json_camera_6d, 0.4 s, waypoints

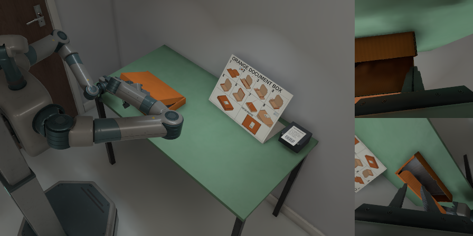R -178 -121 1808, 41 10 91, -91 13 39, 46. L -285 -241 2019, 70 -39 60, -71 -51 49, 2. Base. Camera 2223, 1 -68 -74
{"right": {"position": [-0.178, -0.121, 1.808], "rotation": [0.077, 0.987, -0.141, -0.911, 0.127, 0.393], "gripper": 0.046}, "left": {"position": [-0.285, -0.241, 2.019], "rotation": [-0.109, 0.767, 0.632, -0.705, -0.508, 0.494], "gripper": 0.002}, "base": [0.000, 0.000, 0.000]}

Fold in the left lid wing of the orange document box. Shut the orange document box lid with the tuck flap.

{"right": {"position": [-0.193, -0.168, 1.824], "rotation": [0.497, 0.732, -0.466, -0.831, 0.556, -0.013], "gripper": 0.046}, "left": {"position": [-0.285, -0.240, 2.022], "rotation": [-0.115, 0.771, 0.626, -0.708, -0.506, 0.493], "gripper": 0.000}, "base": [0.000, 0.001, 0.000]}
